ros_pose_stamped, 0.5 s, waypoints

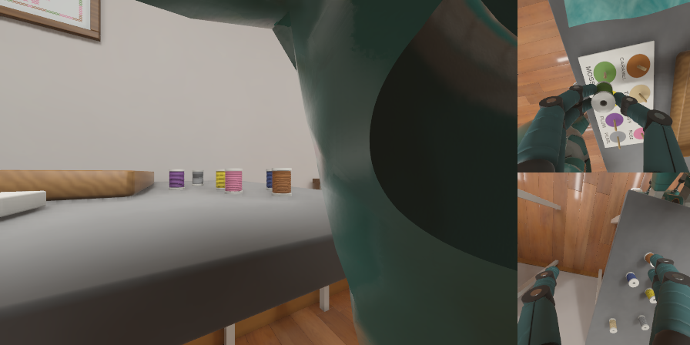R 279 -423 167, 0 0 -100, 0 100 0, 126, tips 0 -75 146, 12 74 147, -12 74 147. L 387 243 108, 0 0 -100, 86 -51 0, 23, tips 0 22 145, 12 -18 146, -12 -20 147. Base. Head -43 0. Camera 150 -61 37, 74 -68 0, -68 -74 0
right_pose: {position: {x: 0.2795, y: -0.4230, z: 0.1666}, orientation: {x: 0.000, y: -1.000, z: 0.000, w: 0.000}}
right_gripper: {position: 0.1261}
right_thumb: {thumb_x: 0.0000, thumb_y: -0.0749, thumb_z: 0.1456}
right_index: {index_x: 0.0115, index_y: 0.0736, index_z: 0.1467}
right_middle: {middle_x: -0.0115, middle_y: 0.0736, middle_z: 0.1467}
left_pose: {position: {x: 0.3872, y: 0.2432, z: 0.1076}, orientation: {x: 0.869, y: 0.495, z: 0.000, w: 0.002}}
left_gripper: {position: 0.0233}
left_thumb: {thumb_x: 0.0000, thumb_y: 0.0216, thumb_z: 0.1451}
left_index: {index_x: 0.0115, index_y: -0.0178, index_z: 0.1464}
left_middle: {middle_x: -0.0115, middle_y: -0.0196, middle_z: 0.1466}
base: {forward: 0.0000, left: 0.0000, turn_left: 0.000}
head: {pan: -0.743, tilt: -0.001}

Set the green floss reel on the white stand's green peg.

right_pose: {position: {x: 0.2796, y: -0.4230, z: 0.1666}, orientation: {x: 0.000, y: -1.000, z: 0.000, w: 0.000}}
left_pose: {position: {x: 0.3934, y: 0.2517, z: 0.1041}, orientation: {x: 0.869, y: 0.495, z: 0.000, w: 0.002}}
left_gripper: {position: 0.0084}
left_thumb: {thumb_x: 0.0000, thumb_y: 0.0116, thumb_z: 0.1421}
left_index: {index_x: 0.0115, index_y: -0.0110, index_z: 0.1444}
left_middle: {middle_x: -0.0115, middle_y: -0.0108, middle_z: 0.1438}
